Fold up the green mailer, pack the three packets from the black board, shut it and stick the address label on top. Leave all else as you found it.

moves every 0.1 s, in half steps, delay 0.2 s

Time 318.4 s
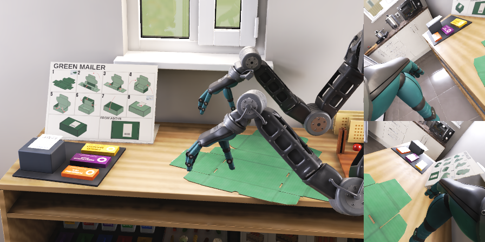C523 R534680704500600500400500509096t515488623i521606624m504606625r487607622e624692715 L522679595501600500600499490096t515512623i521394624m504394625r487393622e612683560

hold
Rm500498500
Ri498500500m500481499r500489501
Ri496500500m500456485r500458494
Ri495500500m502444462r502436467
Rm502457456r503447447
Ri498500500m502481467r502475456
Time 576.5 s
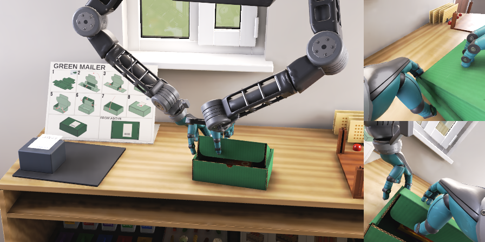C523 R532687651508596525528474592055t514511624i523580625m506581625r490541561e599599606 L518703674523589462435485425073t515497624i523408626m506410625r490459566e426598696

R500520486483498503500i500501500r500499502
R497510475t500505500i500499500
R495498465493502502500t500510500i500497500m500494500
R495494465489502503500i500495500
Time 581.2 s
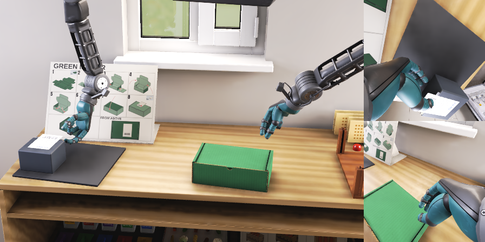C523 R569679653460589480486515598012t515534624i524560625m506561625r490540566e657573617 L398696689440522423487402483041t515481624i523425626m506425625r490460566e410573721

hold
hold
hold
hold
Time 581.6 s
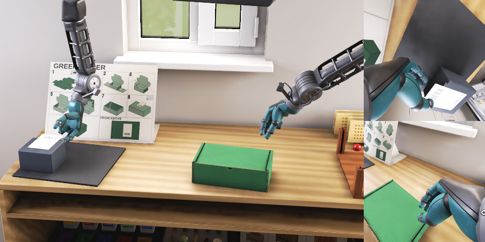C523 R569679653460589480486515598012t515534624i524560625m506561625r490540566e657573617 L392696691440521423487402483041t515481624i523425626m506425625r490460566e410573721

hold
L501500499
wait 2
L494502492t500497500i500503500m500502500
L485502483t500495500i500506500m500505500
L482502478t500495500m500505500
L483502481t500496500i500506500m500505500
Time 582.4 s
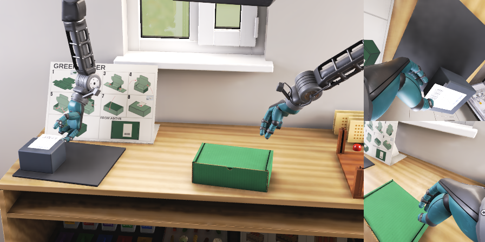C523 R569679653460589480486515598012t515534624i524560625m506561625r490540566e657573617 L392696691440521423487402483041t515481624i523425626m506425625r490460566e410573721

L490502488t500496500i500506500m500505500
Lt500496500i500506500m500505500
Lt500496500i500506500m500505500
L500500500t500496500i500506500m500505500
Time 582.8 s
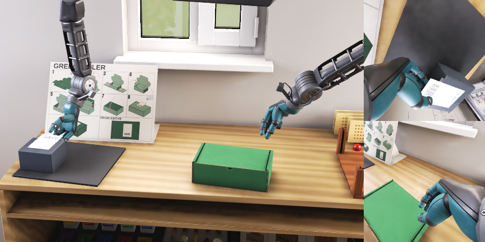C523 R569679653460589480486515598012t515534624i524560625m506561625r490540566e657573617 L388697686440521423487402483028t515476624i523433626m506432625r490460566e410573719

Lt499496500i500506500m500505500
Lt499496500i500506500m500505500
Lt500496500i500506500m500505500
Lt500495500i500507500m500505500
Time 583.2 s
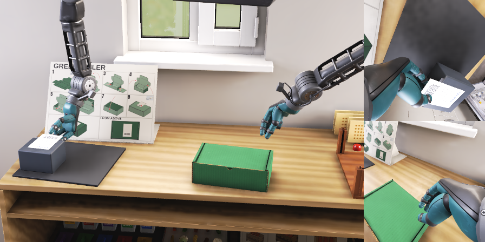C523 R569679653460589480486515598012t515534624i524560625m506561625r490540566e657573617 L388697686440521423487402483017t515471624i523441626m506438625r490460566e410573719

Lt500495500m500505500
Lt500495500i500504499m500505500
Lt500495500m500506500
Lt500495500
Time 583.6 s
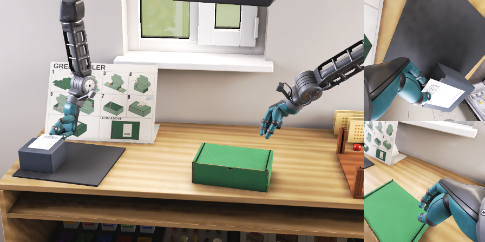C523 R569679653460589480486515598012t515534624i524560625m506561625r490540566e657573617 L388697686440521423487402483005t515466624i524448626m506444626r490460566e410573719

Lt501493497i499505498m500503498
Lt502479491i496513495m499508494r500500497
L500498500t504467482i494519491m498515489
R501498496 L501484501t505464480i494520490m498516490r500500497
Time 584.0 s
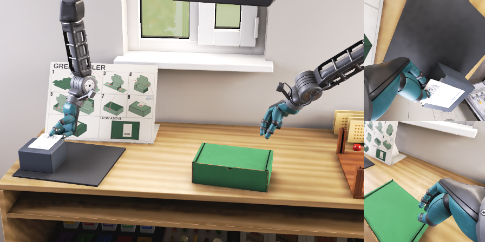C523 R569679653460589480486515598012t515534624i524560625m506561625r490540566e657573617 L388697686440521423487402483000t515462625i524449626m506449626r490460566e410573719

R503498494 L503468503i494521490r500500497
R503500494 L503460503r500500497
R501500499 L501456501
L500448500i494518491r500500497
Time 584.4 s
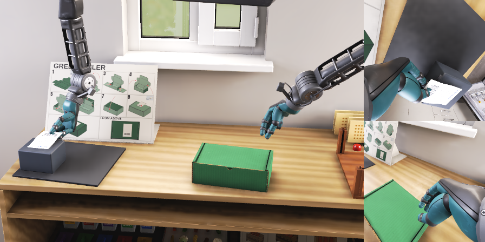C523 R569679652460589480486515598012t515534624i524560625m506561625r490540566e657572617 L389693686440521423487402483000t515460623i524451625m506450624r490460563e408569720

L501440501
L504432501
L514430497500502500500t506464480r500499498
L545450479503524497500
